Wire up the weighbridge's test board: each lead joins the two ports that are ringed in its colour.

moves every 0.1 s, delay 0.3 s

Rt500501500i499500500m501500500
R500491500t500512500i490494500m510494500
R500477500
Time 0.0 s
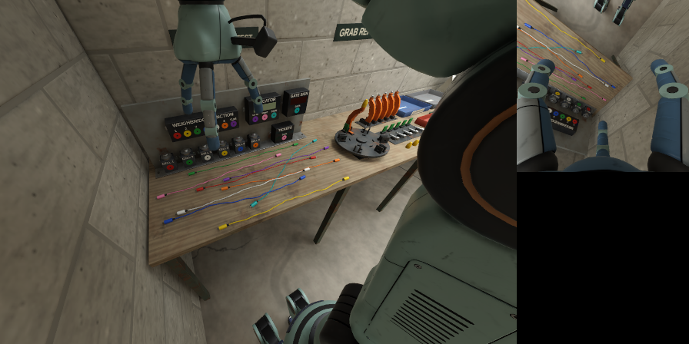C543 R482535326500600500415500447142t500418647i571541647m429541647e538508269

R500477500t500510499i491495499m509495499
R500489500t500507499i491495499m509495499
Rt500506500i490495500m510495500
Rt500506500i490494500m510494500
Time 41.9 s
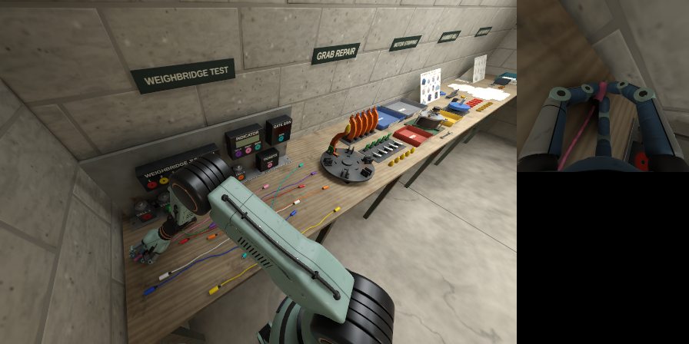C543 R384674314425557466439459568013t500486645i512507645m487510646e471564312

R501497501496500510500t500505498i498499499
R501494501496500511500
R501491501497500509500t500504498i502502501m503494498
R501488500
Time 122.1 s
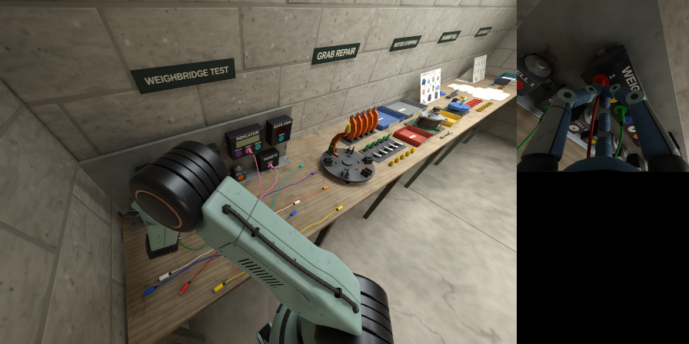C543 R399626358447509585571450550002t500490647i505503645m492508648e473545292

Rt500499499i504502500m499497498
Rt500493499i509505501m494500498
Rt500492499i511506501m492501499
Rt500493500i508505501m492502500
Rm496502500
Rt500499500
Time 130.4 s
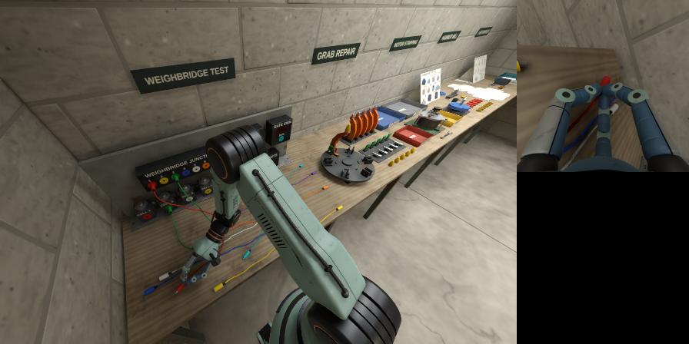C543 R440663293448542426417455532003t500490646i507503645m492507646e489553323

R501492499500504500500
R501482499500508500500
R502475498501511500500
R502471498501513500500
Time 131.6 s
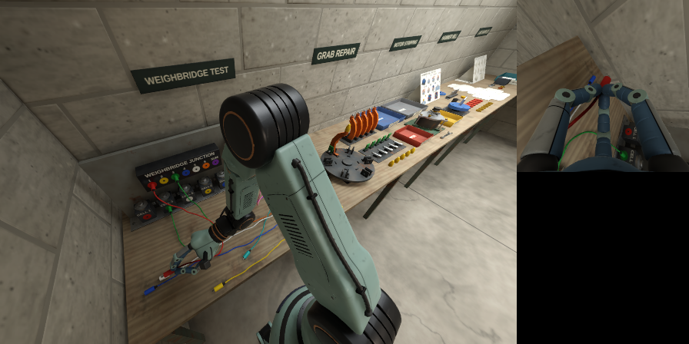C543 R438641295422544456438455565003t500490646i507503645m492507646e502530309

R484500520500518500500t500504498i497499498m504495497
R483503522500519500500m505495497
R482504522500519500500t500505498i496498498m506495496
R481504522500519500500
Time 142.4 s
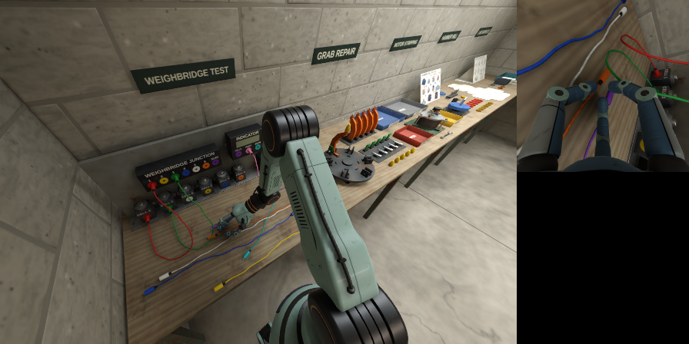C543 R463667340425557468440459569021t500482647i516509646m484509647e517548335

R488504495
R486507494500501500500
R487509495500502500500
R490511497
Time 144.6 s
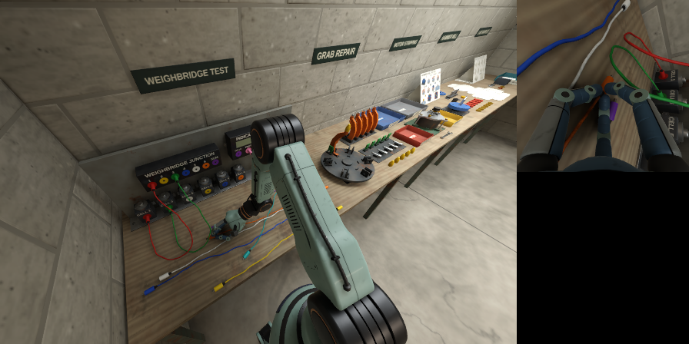C543 R455674337424557470442459570007t500490645i510506647m490508646e510553336

R501501501496500511500
R501499500497500509500
R500497500t500503499
R500494500
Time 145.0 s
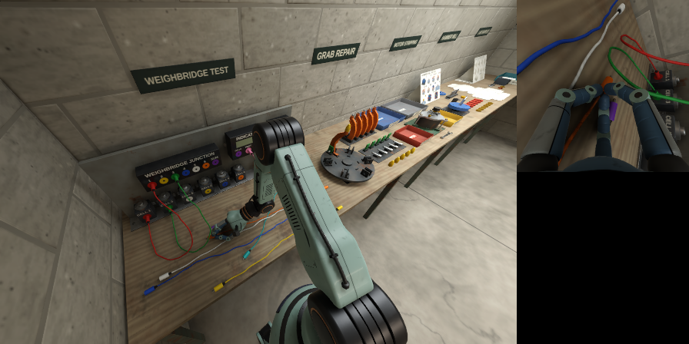C543 R455674337419550468445457572005t500490646i509505646m491508646e511557339

R500491500m503497498
R500490500
R500490500
R500493500
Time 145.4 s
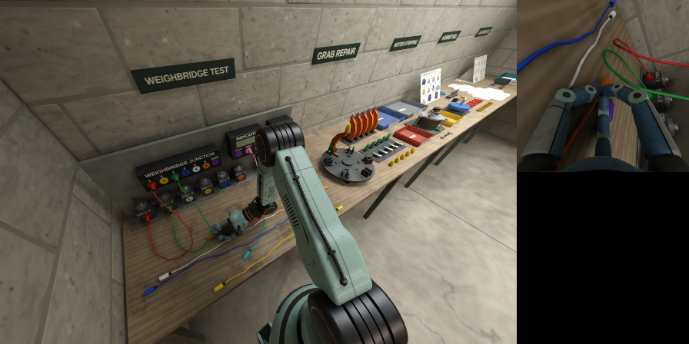C543 R455672337416543467449454573004t500490646i507504645m491507646e513559341

R500497500
hold
hold
R501500504500503500500
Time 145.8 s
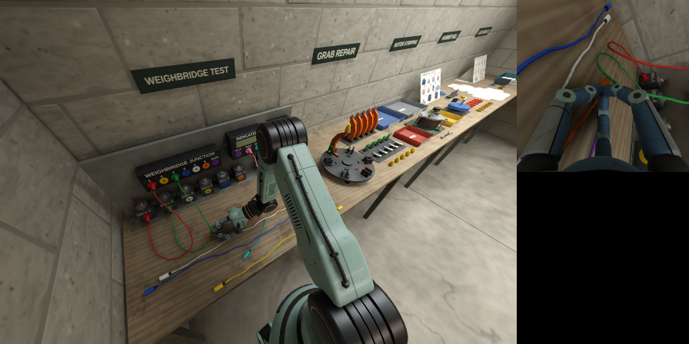C543 R455668337416543467449454573004t500490646i507504645m491507646e513556339

R501500508500507500500
R500500512500510500500
R500500514500512500500
R500499517500514500500
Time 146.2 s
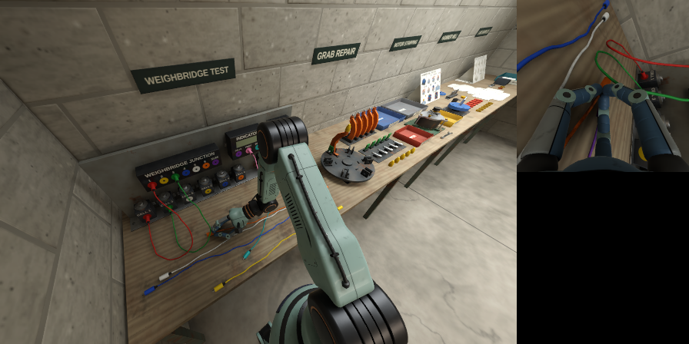C543 R456668339414543471452455575004t500490646i507504645m491507646e514556339

R501498517500516500500
R502498517500518500500
R503498516500519500500
R503497514500520500500
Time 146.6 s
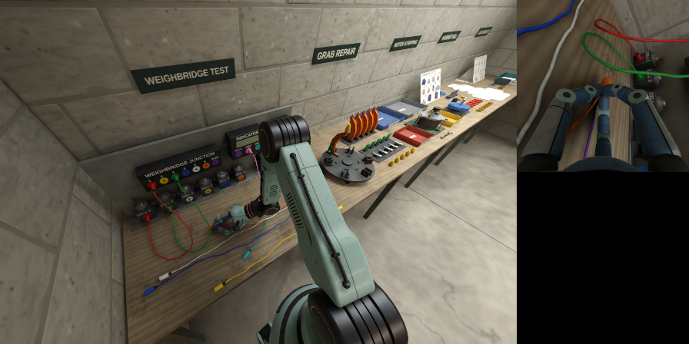C543 R455668345411543486466455582004t500490646i507504645m491507646e515555339

R504496513500520500500
R504496512500519500500
R504496511500519500500
R504496511500519500500
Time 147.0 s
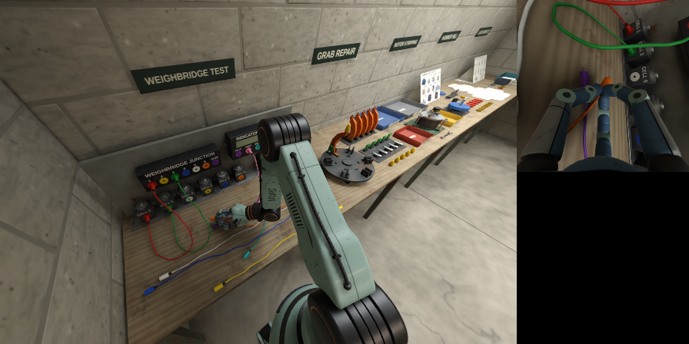C543 R456667353410543512490455589004t500490646i507504645m491507646e514553338

R505496512500520500500
R506496514500520500500
R509496517500520500500
R513497520500519500500t500504498i497498498m505496497
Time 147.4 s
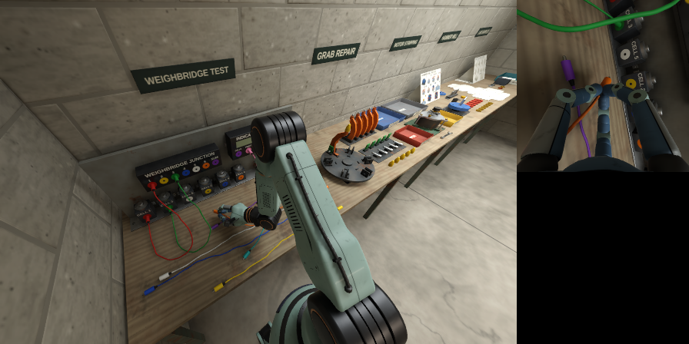C543 R459665359419543539519455587004t500490646i507504645m491507646e509551334

R517498524500520500500t500503498i498499499m504496498
R520498527500520500500t500504498
R523498530500519500500i497498499m505495497
R527500533500518500500
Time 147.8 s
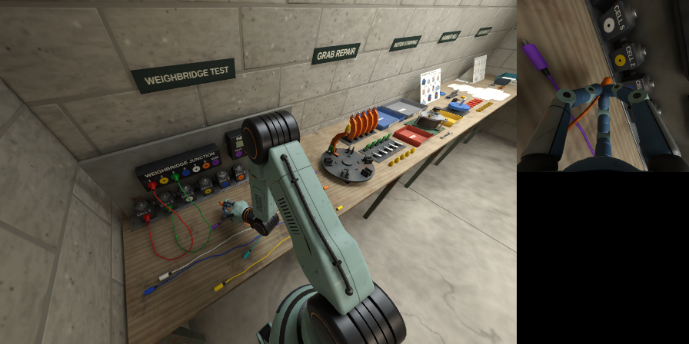C543 R464664367431543558540455580003t500490646i506504645m491507646e506549332

R530500537500516500500
R531501536500510499500t500505498
R529502533500504499500
R524504529t500504498i499499499
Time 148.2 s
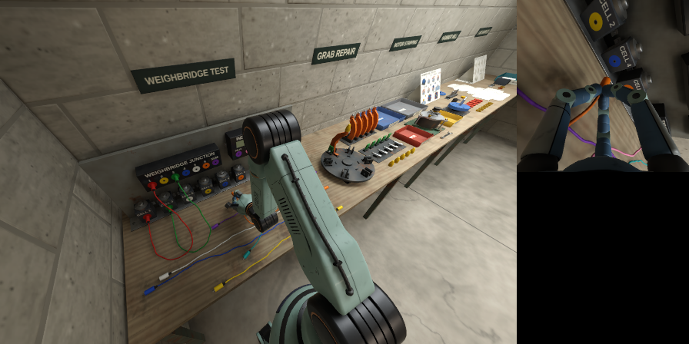C543 R475663381450543575560455566003t500490646i506503645m491507646e507549331

R517505525500499500500i499500499m504496498
R507506520
R500506515500499500500
R498504508
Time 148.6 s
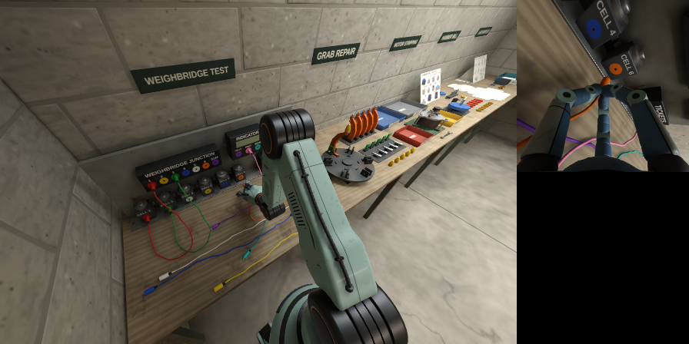C543 R486665395454544577564455563002t500490646i506503645m491507646e515550336

hold
hold
hold
R496500503
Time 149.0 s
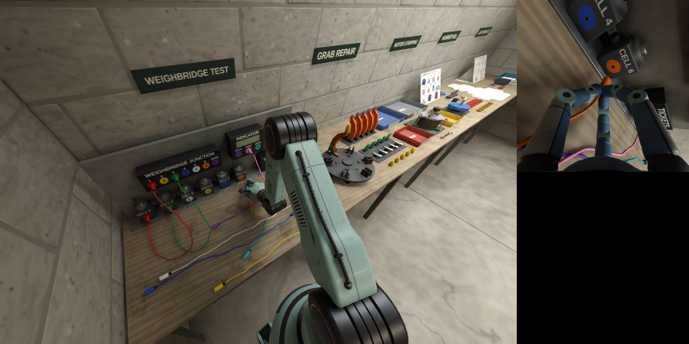C543 R487667401453544577563455564003t500490646i506504645m491507647e518553339

R493500507501500500500
R492500510501499501500
R492500511501499501500
R493500510
R494500508501500500500
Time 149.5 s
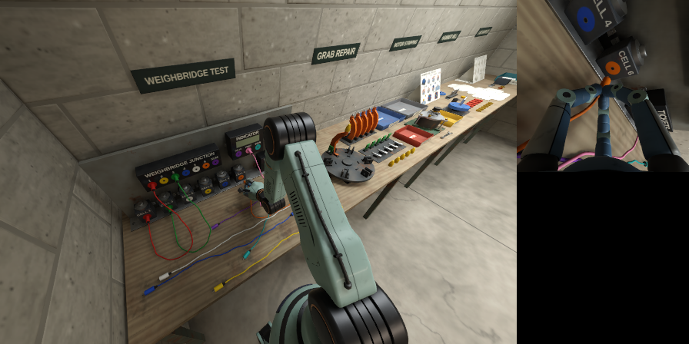C543 R485667402453543577563455563003t500490646i506504645m491507647e517553339

R496500507
R496500507
hold
R499499502
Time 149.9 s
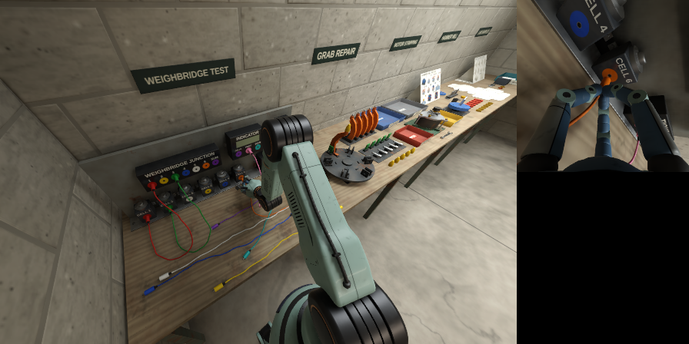C543 R482667406452542577563455563003t500490646i506504645m491507647e516555340

Ri499499499m505496497
Rt500505498i498498499
R499500502501500501500t500506498i497498499m507495496
R498501503506500504500t500506497i496497498m508494495
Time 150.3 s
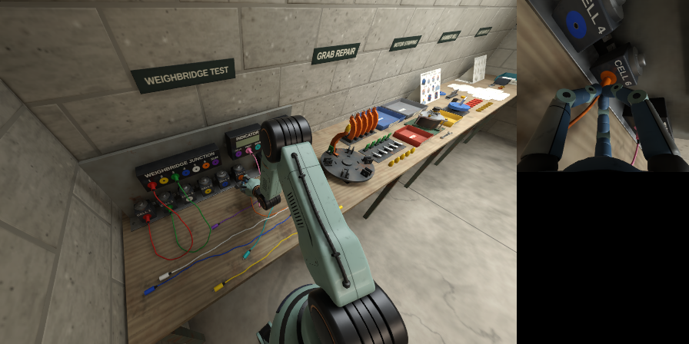C543 R481667408452542577563455563003t500490646i505504644m491507647e516555340

R498502504513500508500
R498503505516500509500t500506497
R497502506516499509500i496497498
R495501507510499506500
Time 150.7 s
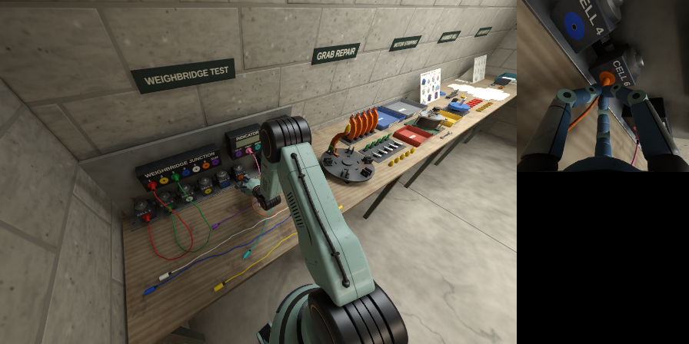C543 R481666408451538579564454562002t500491646i505503644m490507647e515557341

R493501509504500503500
R492499511
R492499513
R492499514
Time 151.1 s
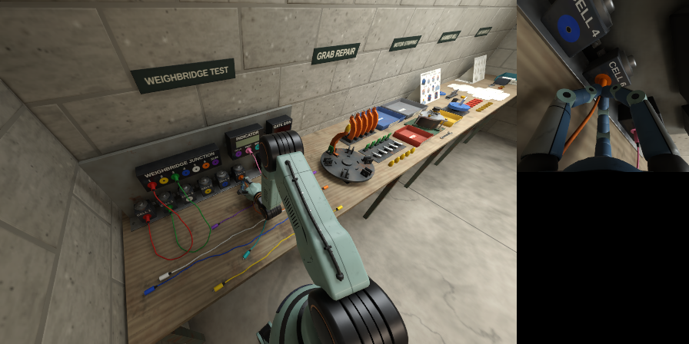C543 R480667409448517584569451553001t500491646i504503644m490507646e515569346

R492499513
R494500509
R496500505
R498500502
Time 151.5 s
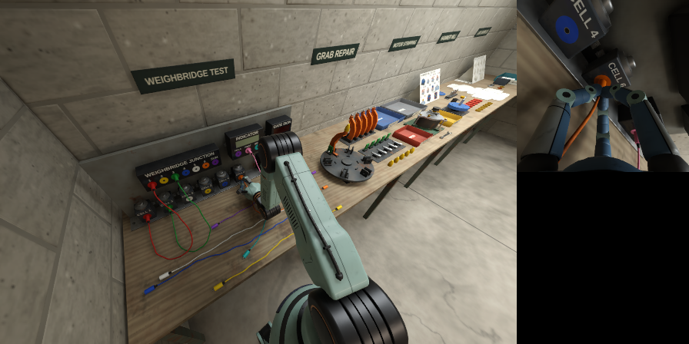C542 R480667411448517584570451553001t500491646i503502643m489506646e514570347

R500500500
R501499499
R501499497
hold
